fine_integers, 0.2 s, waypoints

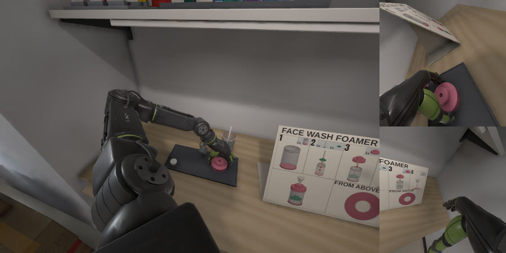R 545 -162 358, 0 0 -100, 100 0 0, 96, tips 15 -12 123, 21 106 124, 4 106 125, -13 107 122, -28 104 102. L 392 394 24, -1 0 -100, -82 57 1, 71, tips 15 -2 125, 24 -88 126, 6 -88 125, -10 -40 66, -22 -39 60. Base. Head 62 38. Camera 63 78 585, 37 69 -62, 88 -47 0
54512,-16155,35798,-22201,-22205,47,9600,1496,-1203,12306,2111,10565,12424,395,10633,12532,-1254,10669,12163,-2814,10436,10223,39185,39432,2375,14483,-27734,-63,7122,1491,-159,12463,2394,-8792,12566,638,-8769,12529,-978,-3994,6604,-2165,-3924,5963,0,0,0,10815,6647

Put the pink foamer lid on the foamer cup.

54506,-16175,35797,-22201,-22202,48,9600,1492,-1200,12307,2112,10562,12425,393,10631,12533,-1256,10666,12164,-2816,10434,10224,39185,39387,2613,14482,-27733,-62,5334,1690,-3908,12010,2294,-7003,12456,638,-7165,12227,-979,-3995,6358,-2066,-3923,5767,5,-2,2,10810,6645
